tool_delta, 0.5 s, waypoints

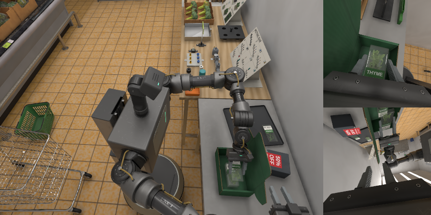R 400 786 191, 7 34 94, -100 0 7, 32. L 330 983 332, -4 81 -59, -100 0 7, 55. Base. Camera 1961, -4 79 61, 100 5 0

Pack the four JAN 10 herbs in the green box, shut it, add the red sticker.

R500500500 L464499549500500500496
